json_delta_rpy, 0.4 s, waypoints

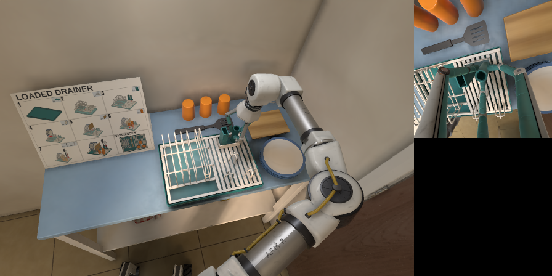R 649 -361 90, 11 13 -99, -48 -86 -17, 21, tips 0 -17 199, 15 8 199, -15 8 199. Base. Camera 100 -231 899, 54 -2 -84, 4 -100 5

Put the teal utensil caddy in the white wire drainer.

{"arm": {"position": {"x": -0.2, "y": -0.3, "z": -4.0}, "rotation": {"roll": 0.0, "pitch": 0.1, "yaw": 0.0}, "grip": 0.04, "thumb": {"thumb_x": -1.0, "thumb_y": 14.5, "thumb_z": -4.3}, "index": {"index_x": -16.6, "index_y": -10.7, "index_z": -7.0}, "middle": {"middle_x": 21.4, "middle_y": -12.3, "middle_z": -9.0}}, "base": {"forward": 0.0, "left": -0.2, "turn_left": 0.0}}
